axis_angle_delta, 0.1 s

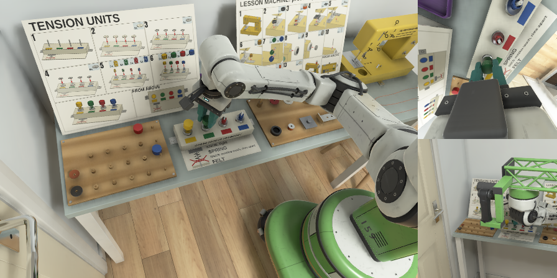R 508 -398 64, 0 1 -100, -59 80 0, 25. Base. Camera 722 42 704, -26 -49 -83, -95 30 12

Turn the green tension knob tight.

position: 0.0 -0.1 0.1; rotation: -0.41 0.05 0.91 0.3; gripper: 4.0
base: 0.0 0.0 0.0
